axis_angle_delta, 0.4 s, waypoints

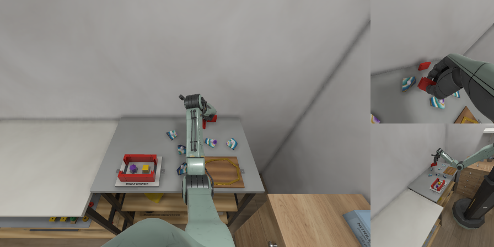R 530 565 143, -1 20 -98, 100 6 0, 9, tips 19 41 148, 31 68 150, 8 69 150, -13 51 67. Base. Head 56 45. Camera 76 68 778, 40 59 -71, 83 -56 0

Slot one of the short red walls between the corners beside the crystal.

position: -8.7 0.4 0.0; rotation: -0.04 0.00 1.00 25.7; gripper: 0.0; thumb: 0.2 1.7 -0.5; index: -0.2 -0.8 -0.3; middle: 0.0 -0.8 -0.3; ring: 0.0 0.0 0.1
